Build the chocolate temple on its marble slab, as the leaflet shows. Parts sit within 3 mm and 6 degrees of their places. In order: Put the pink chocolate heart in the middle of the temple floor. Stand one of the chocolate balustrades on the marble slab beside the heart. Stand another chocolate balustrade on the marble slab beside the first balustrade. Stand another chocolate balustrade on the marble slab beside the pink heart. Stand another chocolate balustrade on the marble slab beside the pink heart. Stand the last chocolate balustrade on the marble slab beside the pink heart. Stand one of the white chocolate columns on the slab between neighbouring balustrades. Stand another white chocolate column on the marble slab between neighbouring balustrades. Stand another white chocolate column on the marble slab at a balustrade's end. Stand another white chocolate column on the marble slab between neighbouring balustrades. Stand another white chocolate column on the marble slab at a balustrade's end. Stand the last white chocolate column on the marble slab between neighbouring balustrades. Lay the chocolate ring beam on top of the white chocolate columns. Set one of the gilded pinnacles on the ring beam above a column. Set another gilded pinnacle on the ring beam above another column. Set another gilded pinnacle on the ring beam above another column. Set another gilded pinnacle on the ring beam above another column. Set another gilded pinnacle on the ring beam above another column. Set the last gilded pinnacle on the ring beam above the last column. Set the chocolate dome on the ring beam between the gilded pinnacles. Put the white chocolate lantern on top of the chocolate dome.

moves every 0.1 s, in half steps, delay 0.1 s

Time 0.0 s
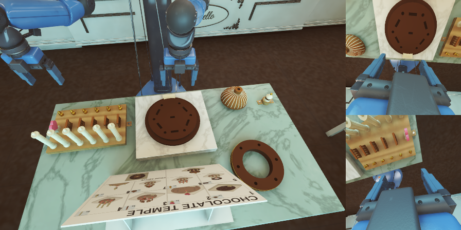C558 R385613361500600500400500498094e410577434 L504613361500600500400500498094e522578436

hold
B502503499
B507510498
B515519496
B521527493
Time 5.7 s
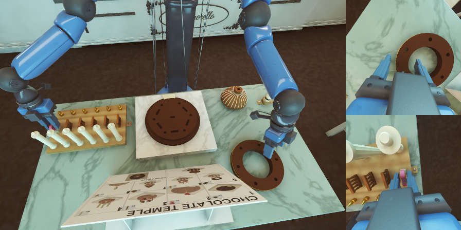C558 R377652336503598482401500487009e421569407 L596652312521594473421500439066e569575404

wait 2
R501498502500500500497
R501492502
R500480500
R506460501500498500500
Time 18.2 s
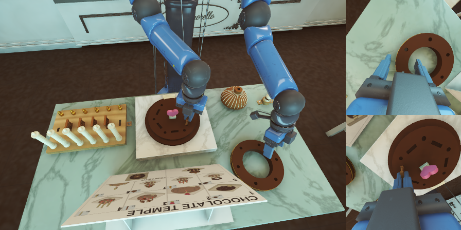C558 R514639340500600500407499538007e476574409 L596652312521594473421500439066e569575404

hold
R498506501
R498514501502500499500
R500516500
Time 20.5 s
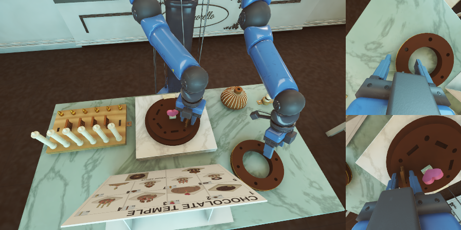C558 R514644340500600501407500538032e476573409 L596652312521594473421500439066e569575404

R498468501
R486450501500498500500
R467440501500494500500
R436452504500488500500
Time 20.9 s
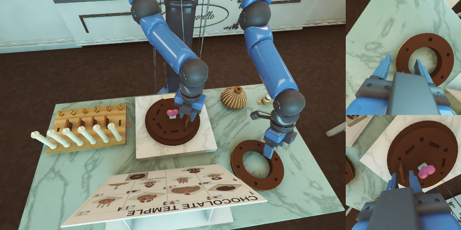C558 R509633340500600500406500535032e473575411 L596652312521594473421500439066e569575404

R406470505500484500500
R391488506501482502500
R389498506501480502500
R389504503500480500500
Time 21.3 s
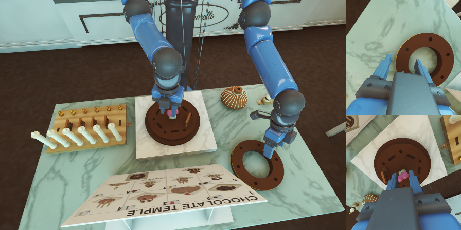C558 R486631341500600501402500521032e464579417 L595652312521594473421500439066e569575404

R390506505500482500500
R390506505500482503500
R389506506500480503500
R390506505498480501500
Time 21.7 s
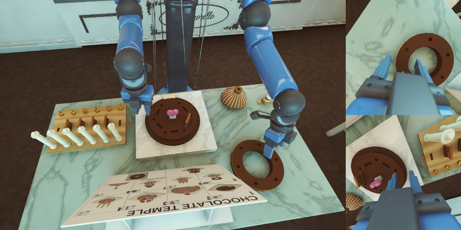C558 R462632342500600500400500507032e456581421 L596652312521594473421500439066e569575404

R391508506500482500500
R391514506500482500500
R394522504500482503500
R402540503500484503500
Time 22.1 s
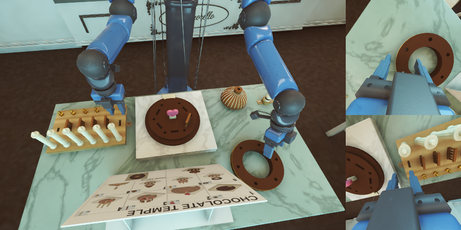C558 R441635343500600500400500494032e450582422 L595652312521594473421500439066e569575404

R416558502498486501500
R446570503500490500500
R476570502
R493556501
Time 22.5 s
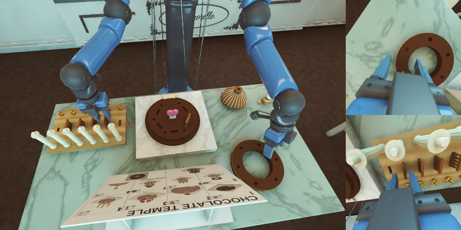C558 R428651344501600501401501487032e446581420 L595652312521594473421500439066e569575404

R500536500
R502518499498500501500
hold
R500500500
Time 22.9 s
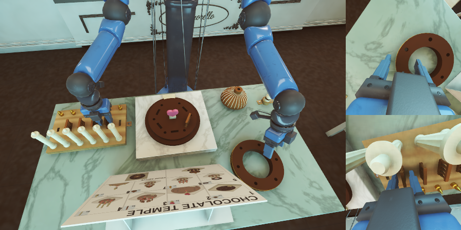C558 R428655343500600500401500487032e446581420 L596652312521594473421500439066e569575404

hold
hold
R500500500500500500474
hold
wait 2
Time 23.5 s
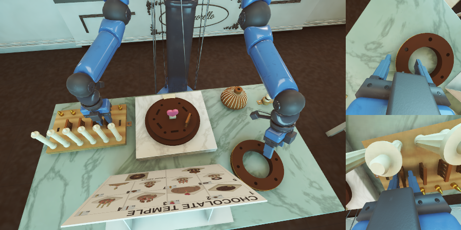C558 R428655343500600500401500487007e446581420 L596652312521594473421500439066e569575404

hold
hold
R501492502
R501480502
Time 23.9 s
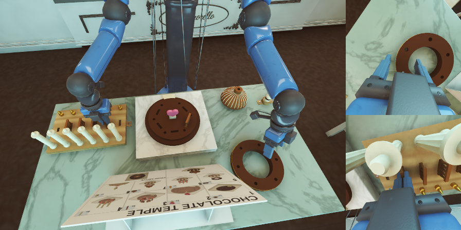C558 R428653343500600500401500487007e446581420 L596652312521594473421500439066e569575404

R505464503
R512448505500498500500
R534444513500492500500
R563452526500488500500
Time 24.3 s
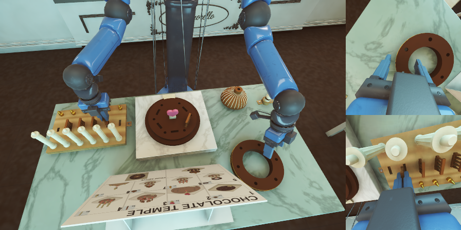C558 R432644345500600500401500484007e448582423 L595652312521594473421500439066e569575404

R582462534500486500500
R591474539502484499500
R594484536502482499500
R598490531500482500500
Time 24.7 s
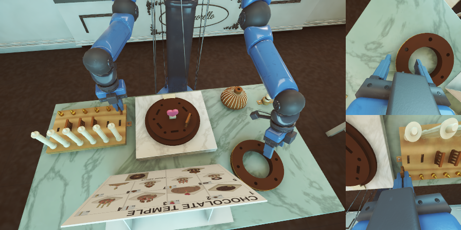C558 R453637353500600500404500471007e453584432 L596652312521594473421500439066e569575404

R600490527500482500500
R599490522502482499500
R602490517502482499500
R603488511502482499500
